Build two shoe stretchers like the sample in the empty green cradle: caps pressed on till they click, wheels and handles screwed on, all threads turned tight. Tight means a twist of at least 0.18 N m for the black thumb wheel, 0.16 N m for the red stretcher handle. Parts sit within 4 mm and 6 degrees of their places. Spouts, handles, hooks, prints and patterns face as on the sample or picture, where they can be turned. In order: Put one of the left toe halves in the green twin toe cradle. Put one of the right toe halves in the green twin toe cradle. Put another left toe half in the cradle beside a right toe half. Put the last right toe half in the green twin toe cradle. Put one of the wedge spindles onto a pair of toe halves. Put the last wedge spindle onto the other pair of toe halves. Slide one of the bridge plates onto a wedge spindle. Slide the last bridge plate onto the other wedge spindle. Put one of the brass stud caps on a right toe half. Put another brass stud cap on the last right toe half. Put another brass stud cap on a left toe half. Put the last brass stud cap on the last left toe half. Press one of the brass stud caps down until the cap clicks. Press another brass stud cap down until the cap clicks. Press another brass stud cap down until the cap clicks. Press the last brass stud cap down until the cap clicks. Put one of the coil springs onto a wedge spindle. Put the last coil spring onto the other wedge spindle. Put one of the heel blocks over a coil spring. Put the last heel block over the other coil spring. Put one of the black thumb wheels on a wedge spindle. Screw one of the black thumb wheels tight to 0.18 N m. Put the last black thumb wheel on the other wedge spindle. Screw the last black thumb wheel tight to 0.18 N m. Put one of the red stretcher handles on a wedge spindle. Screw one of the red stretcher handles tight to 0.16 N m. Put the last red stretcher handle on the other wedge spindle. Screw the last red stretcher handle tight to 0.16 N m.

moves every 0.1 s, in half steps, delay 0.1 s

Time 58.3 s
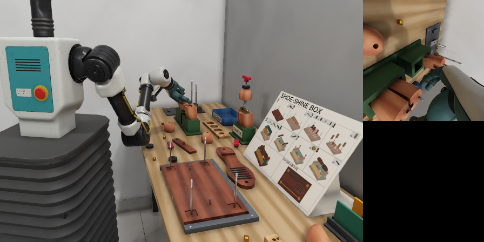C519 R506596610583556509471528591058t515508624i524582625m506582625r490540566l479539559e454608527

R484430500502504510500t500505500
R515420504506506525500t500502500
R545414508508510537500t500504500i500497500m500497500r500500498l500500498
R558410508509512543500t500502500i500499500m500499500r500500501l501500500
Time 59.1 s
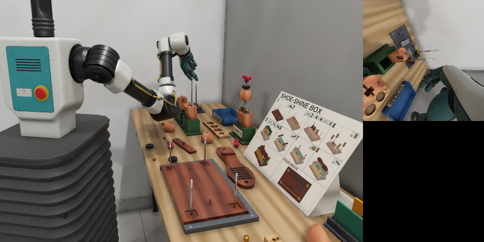C519 R518566612552585507475507596049t515515624i524579625m506578625r490540566l478539559e485583540

R514472501503504512500
hold
hold
hold
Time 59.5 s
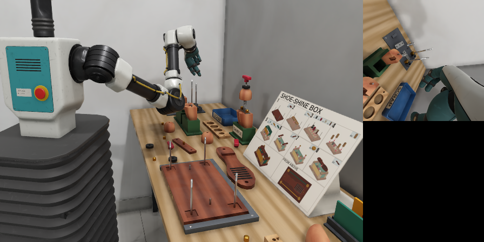C519 R520563613547588507476505597049t515515624i524579625m506579625r490540566l478539559e488579540

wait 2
B500500495
B499499486
B498498476
B498497467
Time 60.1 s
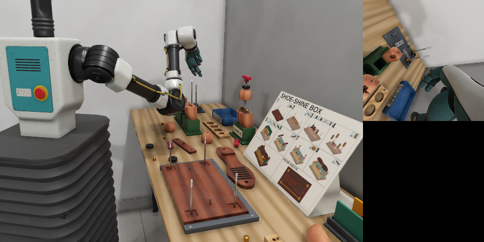C519 R523563609548588506479505598049t515515624i524579625m506579625r490540566l478539559e490579535

B497496457
B497496449
B496496442
B496495435
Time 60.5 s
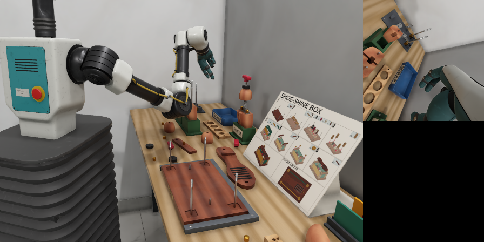C519 R540563588548588500492505600049t515515624i524579625m506579625r490540566l478539559e497579518

R496494499 B495494430
B495494426
B494494423
B494494421
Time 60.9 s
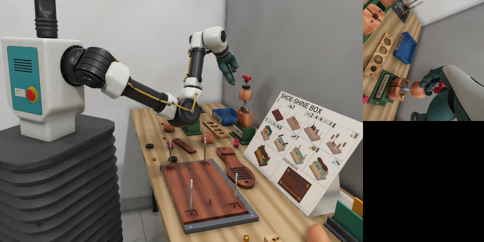C519 R559563551547588489514504599049t515515624i524579625m506579625r490540566l478539559e503579491

B495494419
B495494420
B495494423
B495494425
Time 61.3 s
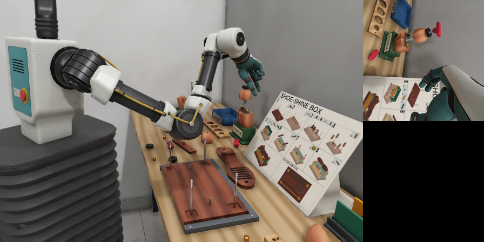C519 R570563506543588478537504593049t515515624i524579625m506579625r490540566l478539559e501579461

B495495430
B495495436
B496495441
B497496449
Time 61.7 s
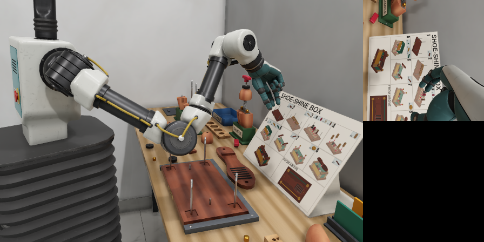C519 R571563465537588470556504583049t515515624i524579625m506579625r490540566l478539559e495579437

B497497458
B498498467
B499498476
B499499486
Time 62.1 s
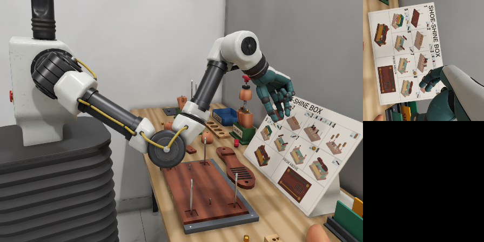C519 R568563442534588466565504576049t515515624i524579625m506579625r490540566l478539559e490579426

hold
hold
hold
hold
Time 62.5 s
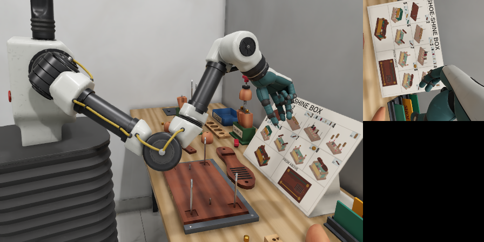C519 R567563440533588465567504575049t515515624i524579625m506579625r490540566l478539559e489579425

hold
R499502494504504501500
R503510487507508503500
R506522474515516507500
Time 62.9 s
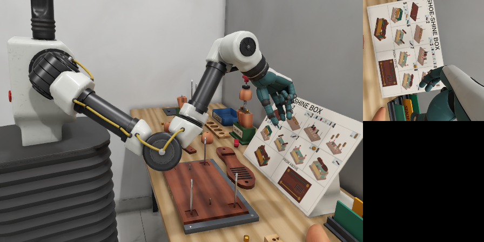C519 R567564439532589466568503573049t515515624i524579625m506579625r490540566l478539559e488579422

R510534462522524507500
R514550447530532511500
R518560435537538514500
R519564431540540514500
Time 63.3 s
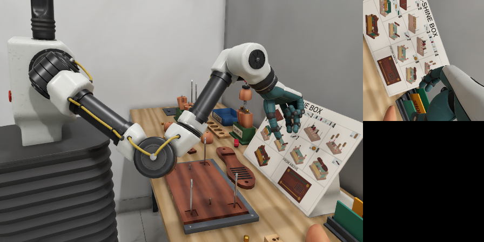C519 R570574430519596478581497559049t515515624i524579625m506579625r490540566l478539559e483578407

R521566429540540514500
R521568429542542515500
R519568431542542515500
R519570428540542514500
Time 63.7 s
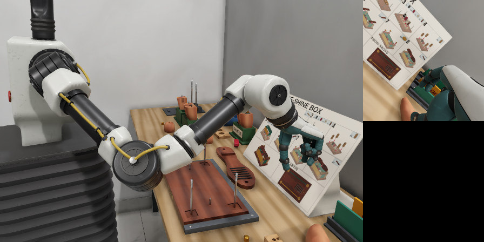C519 R574587417506600501594494534049t515515624i524579625m506579625r490540566l478539560e477575396

R519568428540542514500
R518568430540542514500
R515566433537540514500
R512556443531534512500
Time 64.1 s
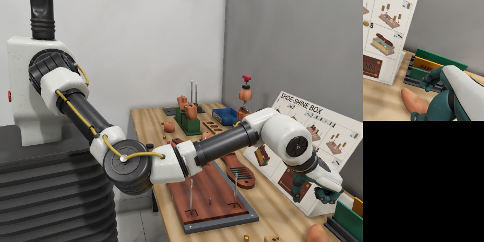C519 R579605401499594534600501498049t515515624i524579625m506579625r490540566l478539560e475572391

R509546456527528508500
R507530469518520507500
R502516481509512505500
hold
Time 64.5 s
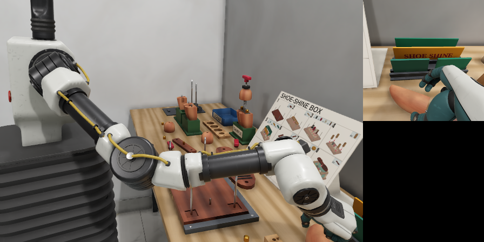C519 R582614392501586551598510481049t515515624i524579625m506579625r490540566l478539560e479571395

hold
hold
hold
hold
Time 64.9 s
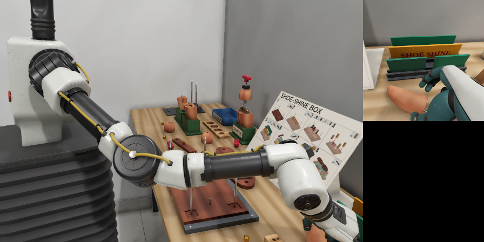C519 R582615392501586551597511480049t515515624i524579625m506579625r490540566l478539560e479571395

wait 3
R494504501
R494516501501502498500
R496530502
R496536502
R496538502
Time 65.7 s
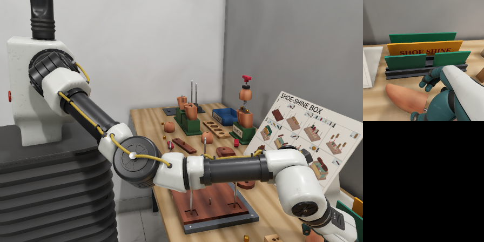C519 R582620392502586552597510479049t515515624i524579625m506579625r490540566l478539560e480573397

R496536502
R496528502
R496518502
R494508501
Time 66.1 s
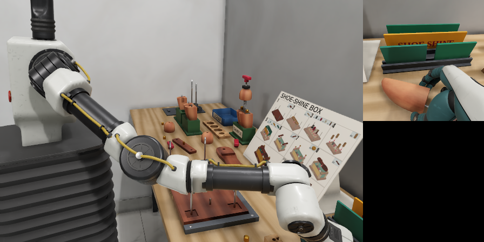C519 R582628392502586552597511479049t515515624i524579625m506579625r490540566l478539560e482573401

R496498502
hold
Rt500506500i500494500m500494500
Rt500512500i500488500m500488500
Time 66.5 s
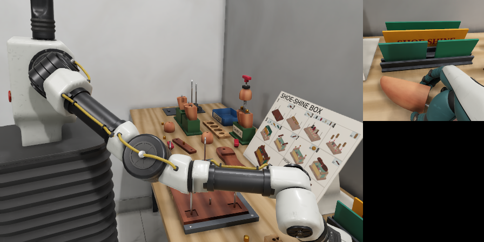C519 R582629392502586552597510479049t515515624i524579625m506579625r490540566l478539560e483573401

Ri500488500
Rt500506499i499498499m500498499r500500499l501500499
R493496502t501519495i499496498m500494496r500500497l501500498
Rt502528491i499493497m500489494l501500497
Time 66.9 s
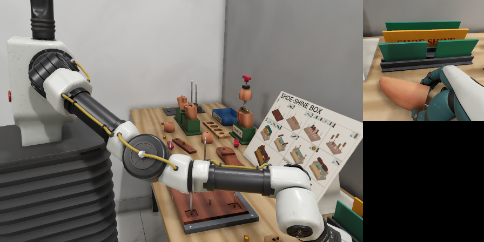C519 R582629392502586551597510479036t515521625i523570625m506573626r490540565l479539559e483573401

R493494502t501520495i500495499m500489496r500500497
R494486501t501520495i499491499m499484496r500500497l501500497
R496474502i499490498m499483495r500500497
R496458502t501521494r500500497l500500498
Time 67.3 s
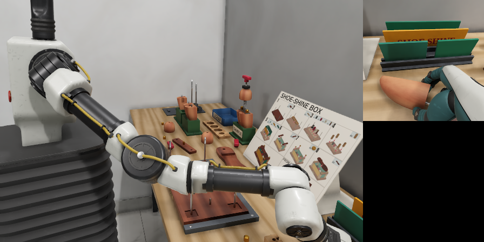C519 R582628392502586551597511479033t516524624i523569625m506574625r490540562l479539555e482573400

R493452502t501523493r500500497l500500498
R493456502t502526492m499484495l500500498
R495468503t502529491i500489497m499482494r500501498l500501498
R495482503t502531489i499488496m499481493
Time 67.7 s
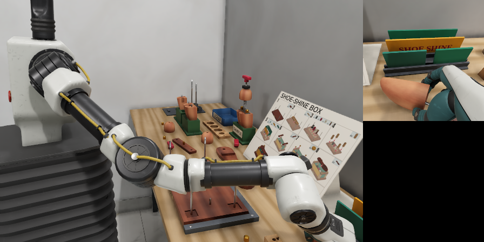C519 R582620392502586551597510479033t516523624i523569625m506573625r490540558l479539553e479573396

Rr500501499l500501499
Ri499488497r500501499l500501499
R496494502
R496492502
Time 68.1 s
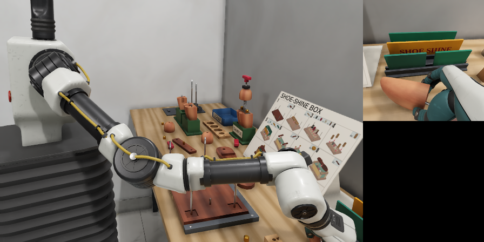C519 R582619392502586551597510479032t515524624i523569625m506573625r490541557l478541551e479573396

R493486505496496499500t502529490r499501499l500501499
R491476511490492497500
R487460523483484496500
R480444535475478493500t502528491i500489497m500482494r500501500
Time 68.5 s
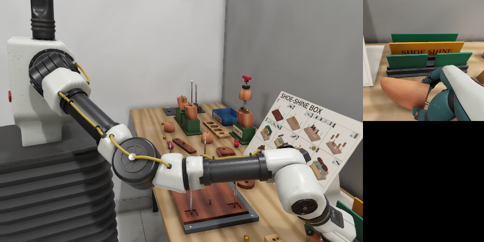C519 R581616393501588547598508483032t515524624i523569625m506573625r490542556l478542551e477573394

R471428546465472490500
R465418554458466485500t501527491
R460414560455466482500
R456416562455466479500
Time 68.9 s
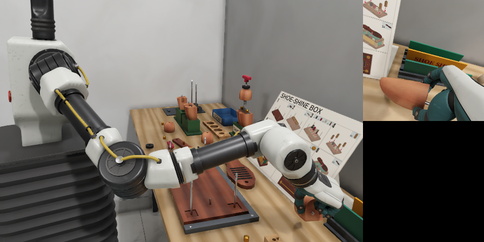C519 R575602402502598521600497504032t515524624i524569625m507574625r490543556l478542550e470572385

R454416563455466479500t502526492i499490498
R456418562456468478500
R457414560456468478500
R458416556459468478500i499491497m498483494
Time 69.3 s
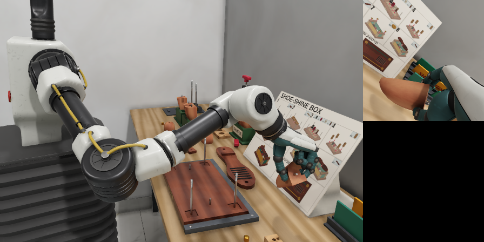C519 R567585414517598489594487530032t515523624i523569625m507573625r490543556l478542550e467568380

R459414552460468473500
R457420547461472472500t502525492
R458430543466478473500
R464446535473484476500t502527491i500490497m500482493
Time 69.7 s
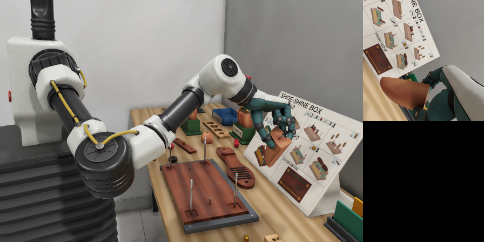C519 R559567423540586468582482554033t515524624i523569625m506573625r490543556l478542550e465563377

R474462526481488482500t502528490i500489497m500481493e498492493
R486476517489494491500t502529490e501512506
R495488509495498496500
hold
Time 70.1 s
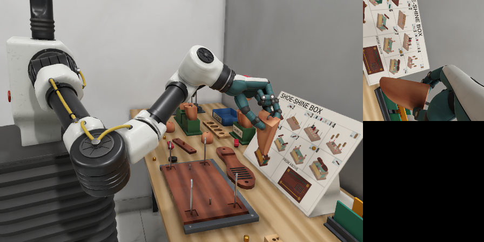C519 R554560427552576461576480562033t515524624i524569625m507573625r490543556l478542550e465563377

hold
hold
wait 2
B501502503
B504506510
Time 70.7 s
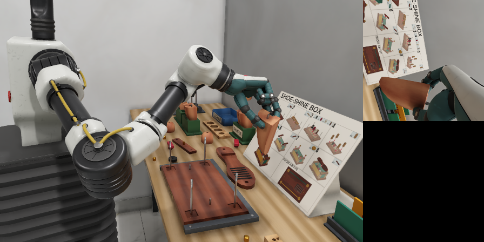C519 R555560427552576460576480562033t515524624i524569625m507573625r490543556l478542550e465564378

B509513522
B513520533
B517526544
B520531553
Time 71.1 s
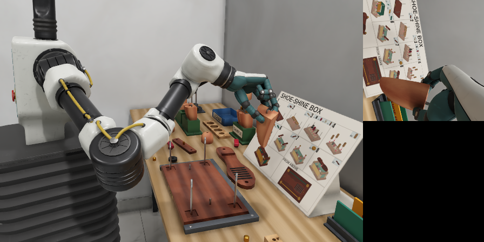C519 R558560447555576465571480568033t515524624i524569625m507573625r490543556l478542550e476564394

B523537562
B525541568
B526544573
B527545576
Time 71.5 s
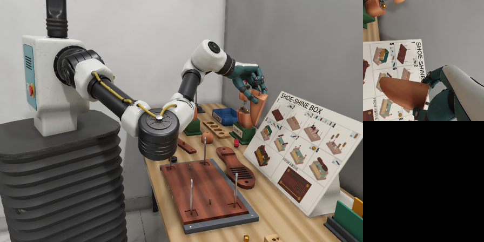C519 R563560499561576476556480580033t515524624i524569625m507573625r490543556l478542550e493564433

R496494505 B528546577
B528546576
B527545575
B525542571
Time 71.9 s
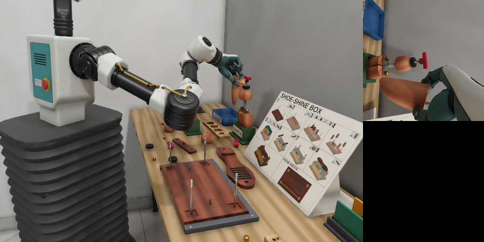C519 R555560562565576490536481591033t515524624i524569625m507573625r490543556l478542550e502564481

B524539566
B522535559
B518529549
B515523539
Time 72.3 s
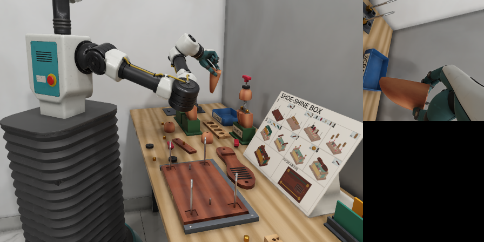C519 R537560611565576503518481596033t515524624i524569625m507573625r490543556l478542550e501563518

B511517530
B507510518
hold
hold
